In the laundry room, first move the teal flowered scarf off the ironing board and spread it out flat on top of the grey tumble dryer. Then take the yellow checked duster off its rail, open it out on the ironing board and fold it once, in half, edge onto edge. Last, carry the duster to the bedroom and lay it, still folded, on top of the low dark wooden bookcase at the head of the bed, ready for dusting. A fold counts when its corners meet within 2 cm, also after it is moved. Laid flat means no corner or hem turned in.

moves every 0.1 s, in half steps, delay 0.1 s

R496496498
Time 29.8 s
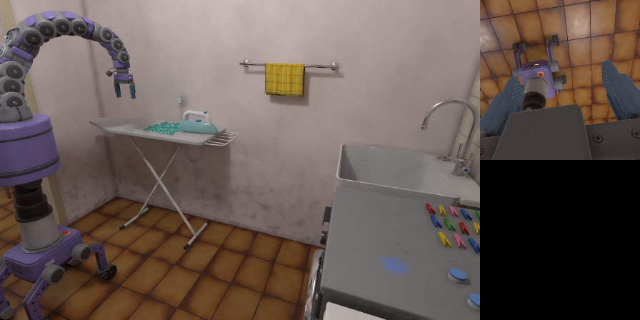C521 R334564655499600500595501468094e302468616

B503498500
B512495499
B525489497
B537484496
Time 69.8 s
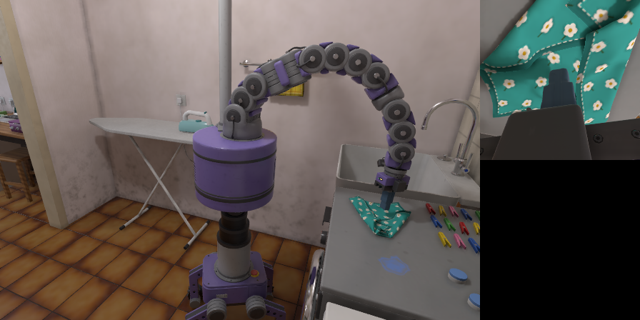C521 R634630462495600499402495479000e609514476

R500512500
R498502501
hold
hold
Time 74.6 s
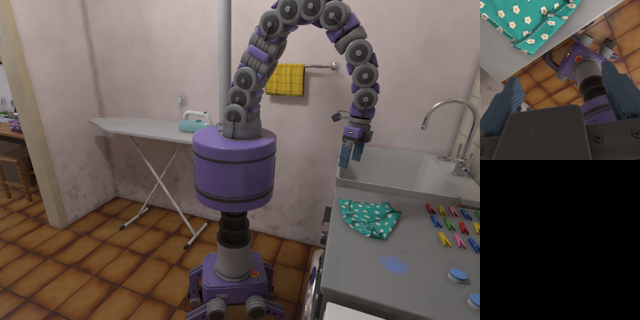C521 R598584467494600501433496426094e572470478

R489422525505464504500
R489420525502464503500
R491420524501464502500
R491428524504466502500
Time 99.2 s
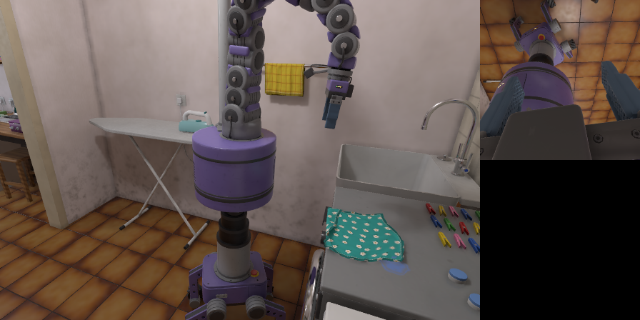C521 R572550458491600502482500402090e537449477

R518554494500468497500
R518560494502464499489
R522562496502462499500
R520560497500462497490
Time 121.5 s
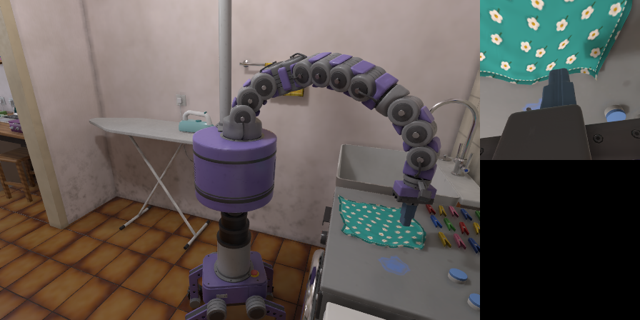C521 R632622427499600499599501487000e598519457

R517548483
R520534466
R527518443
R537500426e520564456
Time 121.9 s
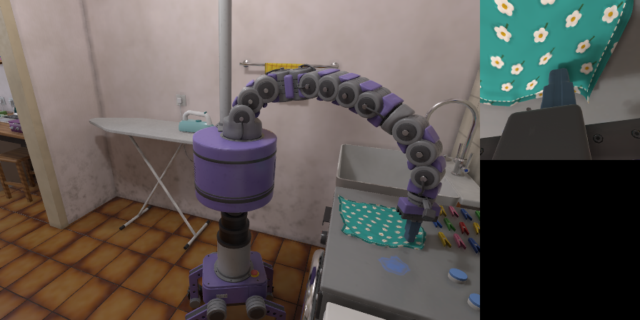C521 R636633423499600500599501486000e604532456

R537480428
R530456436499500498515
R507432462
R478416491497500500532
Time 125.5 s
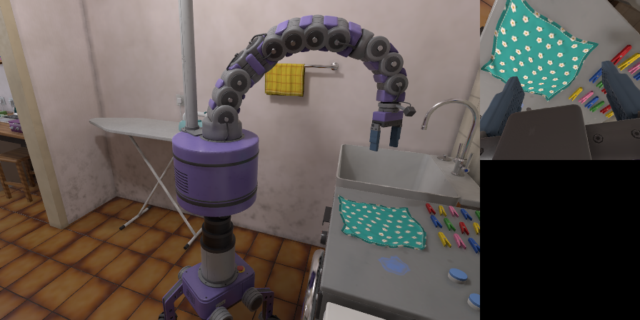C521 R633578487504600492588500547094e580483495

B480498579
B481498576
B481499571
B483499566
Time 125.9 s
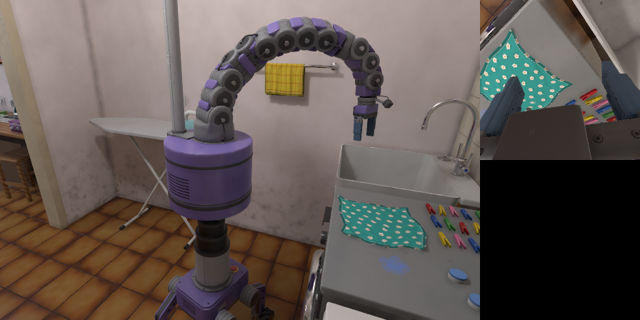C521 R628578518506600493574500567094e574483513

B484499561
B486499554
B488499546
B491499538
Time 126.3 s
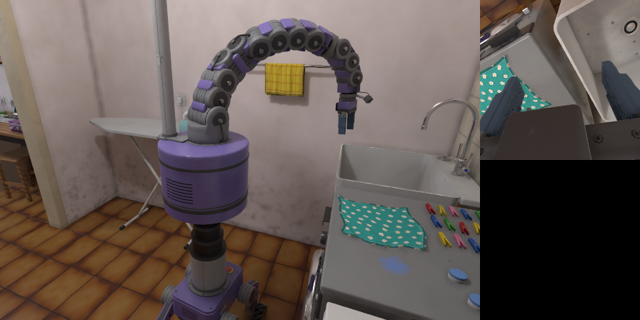C521 R618578540507600494561500579094e566483525

B492499530
B494500521
B497500512
hold
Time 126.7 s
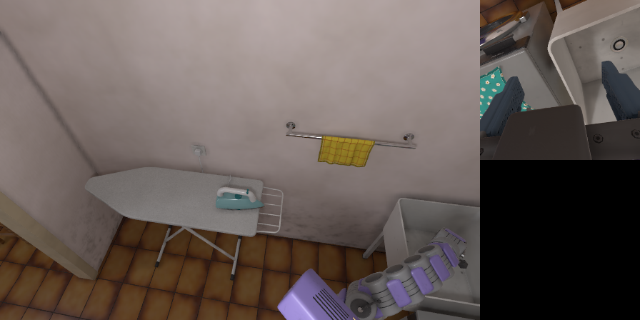C551 R693840365509600497535500594094e647745336

hold
hold
hold
hold
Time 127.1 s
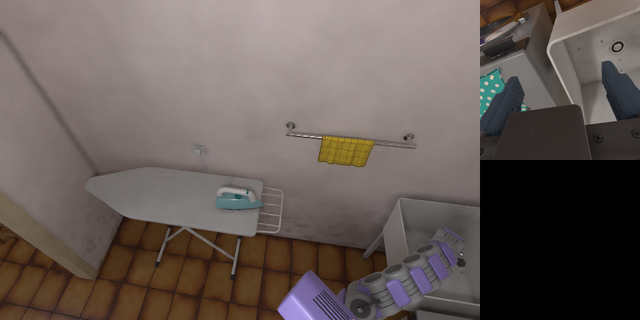C551 R692840366509600497535500594094e647745336

R501498511502500497500
R509498527506498492496
R518502555512496484500
R525504578517494478493
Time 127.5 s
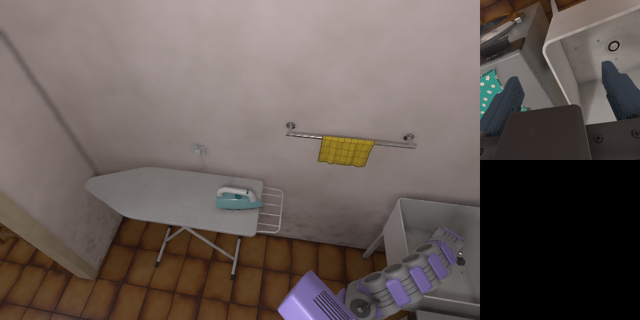C551 R693840369511599499534497594094e646745337

R529504595521492473500
R533502603524492470497
R533502606525492469500
R532500607525490469496
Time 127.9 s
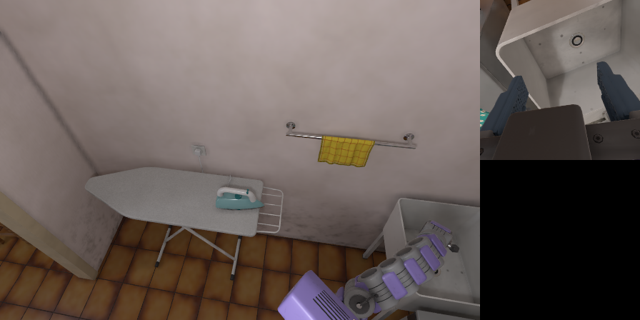C551 R700842388528595514527479594084e644749345

R525498610526490470500
R515498609528490471497
R502500607530488475500
R492498606533486481496
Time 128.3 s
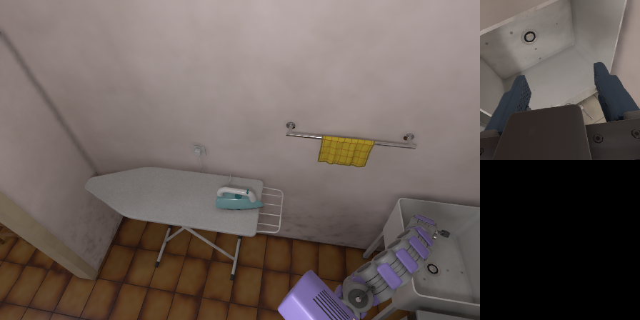C551 R706843412545583532514458590077e642756356

R482498606535486482500
R473498604535486482497
R466500603534484483500
R462498603534484483496
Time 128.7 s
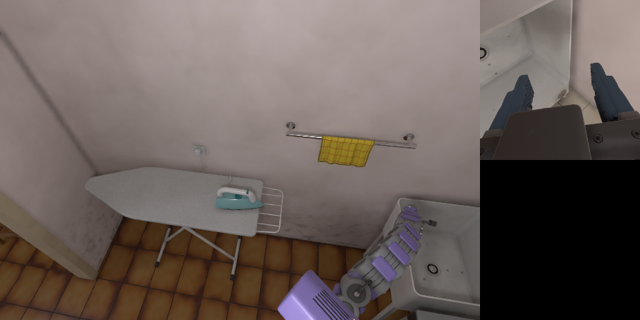C551 R703844435551567554499437578070e639765363

R454496596535484485500
R447496588536486487497
R439494577536486490500
R432492569537484496497
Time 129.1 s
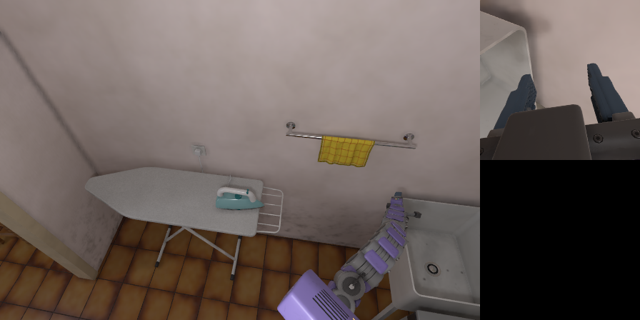C551 R694845455550546573485421560063e634777371

R426494561537482499500
R420494556537482499496
R415494552537484499500
R415492550537484499497
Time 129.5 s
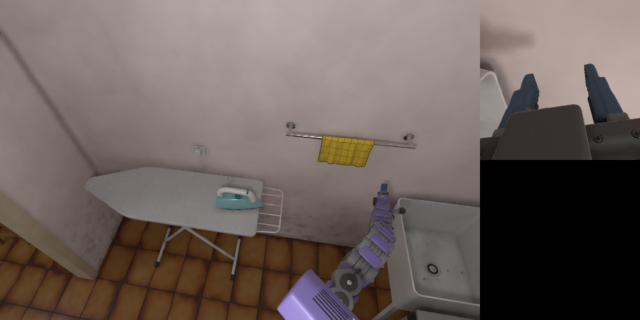C551 R680844470541524588478409535056e630787377

R415490540537484499500
R414488528536484500497
R414484518536484503500
R416482510536484506497
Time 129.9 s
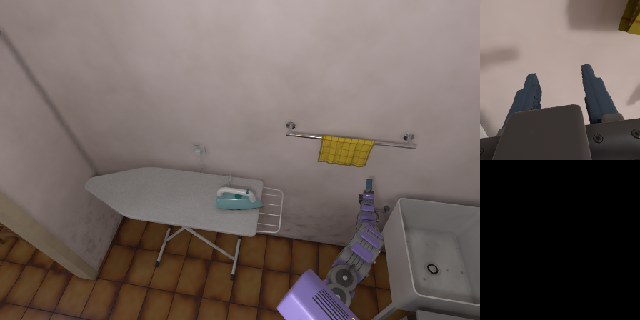C551 R662843478531501595475404509050e623798382

R415482501538486507500
R414482496538486507497
R413482490537486509500
R415480488537486509497
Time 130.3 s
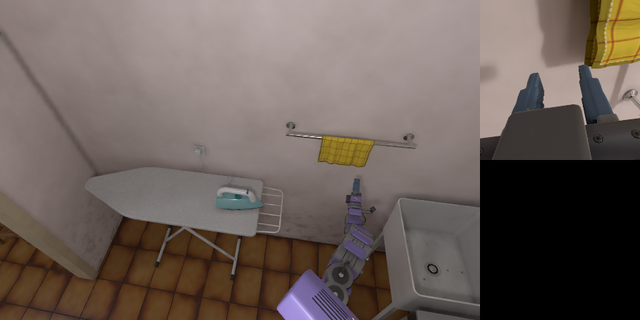C551 R645840479522477595481404481044e616807386

R419480489535486507500
R426484490531488506500
R446488490523492506500
R467490494516494502500
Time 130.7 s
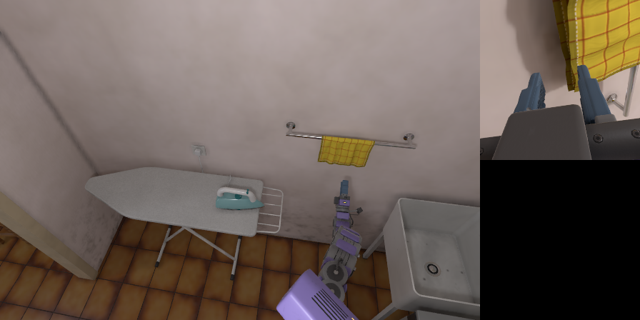C551 R628836477516456589489410457041e607816389

R483492496
hold
R498498496502500501500
R500498497
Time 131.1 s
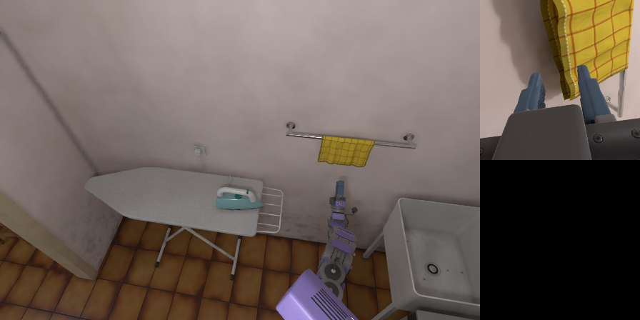C551 R624835477514450586491413451041e604819390

hold
R500496500
R499490504
R497482513
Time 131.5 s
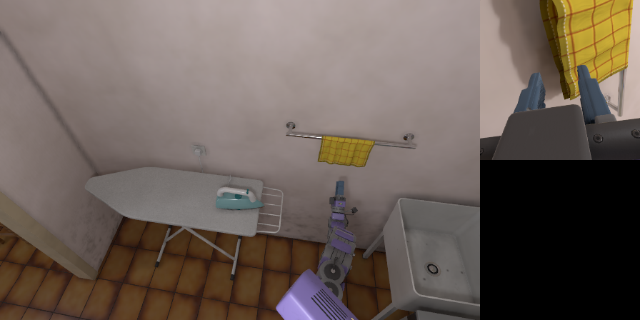C551 R624835477514450585492414450041e604820390

R495468529
R493456541
R492450545
R496456543
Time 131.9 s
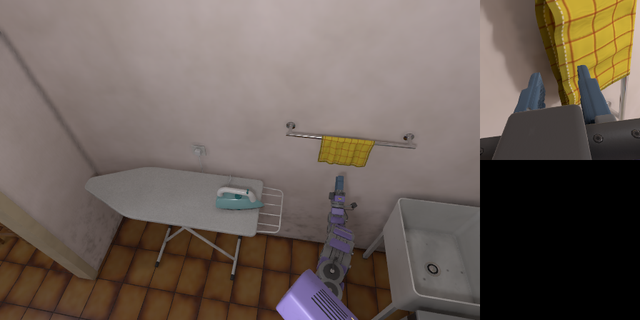C551 R623830483514450585492414450041e602817393

R500462538
R506468538
R507470536
R505474535
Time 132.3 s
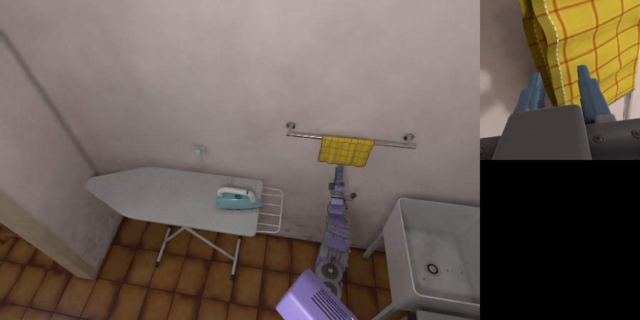C551 R623822493514449585492414450041e600815397

R505476529
R504482521
R501486508500500500497
R500492500500500500496
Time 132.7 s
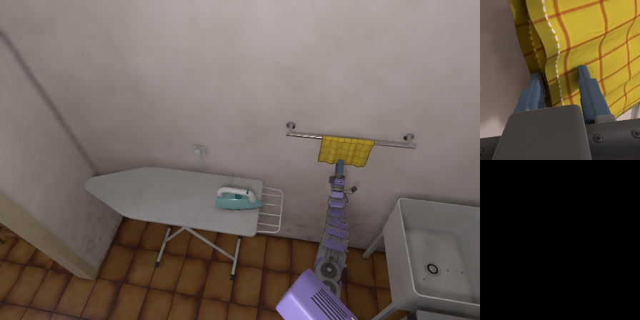C551 R624819500514450585492414450041e599817399

hold
R500496497500500500503
hold
hold
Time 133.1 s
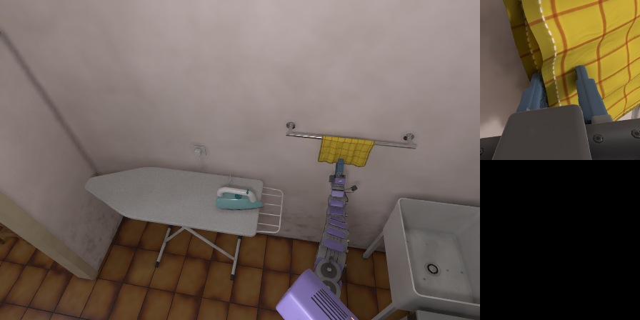C551 R624818500514450585492413451040e599816399

hold
hold
hold
hold
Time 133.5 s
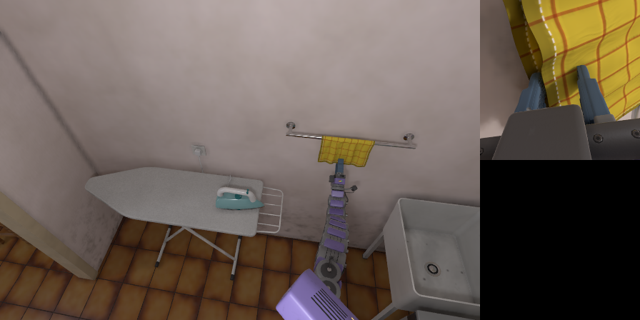C551 R624818500514450585492413451040e599816399

hold
R500498500500500500490
R500500500500500500490
R500502500500500500490
R500502500500500500490
R502502501500500500490
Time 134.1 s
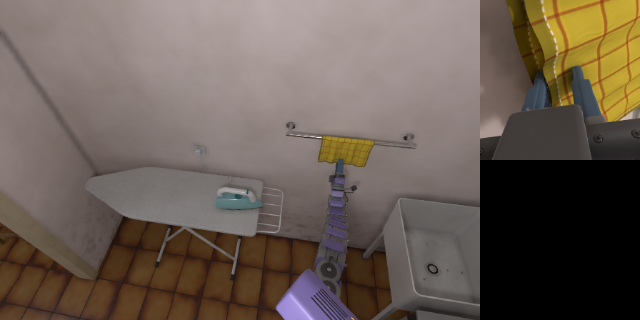C551 R624819500514450585492413451026e599817400

R502502501500502500490
R500502500500502500492
R500502500500500500495
hold
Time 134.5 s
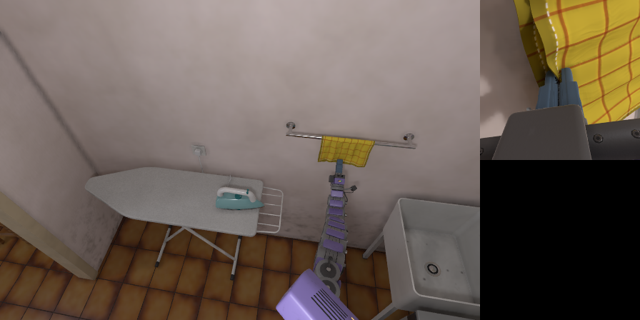C551 R625820501515450585491413451005e598819400

hold
hold
hold
hold
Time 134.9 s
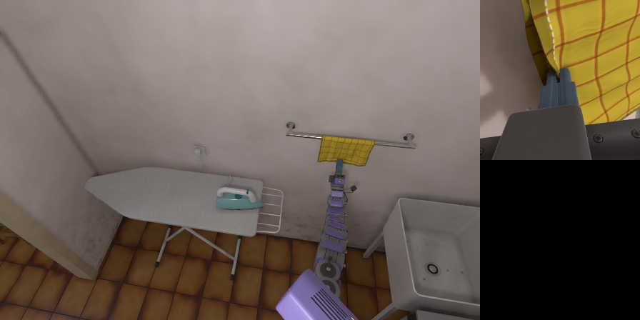C551 R625820501514450585492413451002e598820400

R497492488497500500500
R494484475494500501500
R494472459492500501500
R491464447489500501500
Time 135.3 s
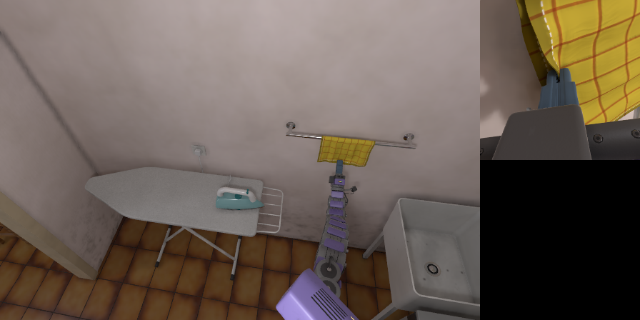C551 R624820499515452587492412453002e599814399

R492462440486500502500
R490456436485498503500
R487452436483498502500
R489444437480500502500
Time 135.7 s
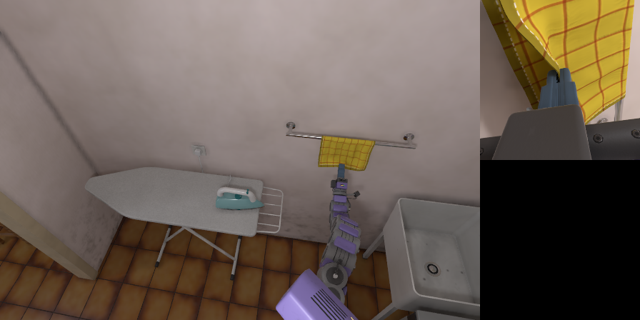C551 R623812487516461591494408462002e603793390

R488438442478500503500
R490428446475498503500
R492422453471498505500
R492418455469498506500
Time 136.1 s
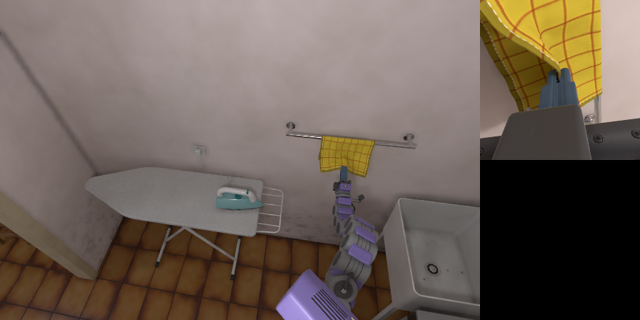C551 R620801474517478596496403478002e607768376

R491410457468500505500e492374417
R491408454465500505500
R491404454464498507500
R491404457462500506500
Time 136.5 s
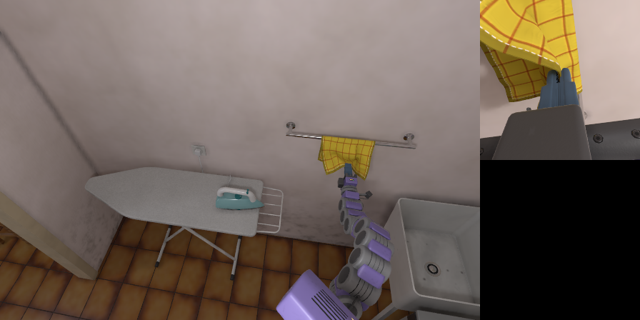C551 R619783465517501599500400501002e605741358

R493408461462500506500
R492410465462500506500
R495406468464500507500
R493410467462500506500
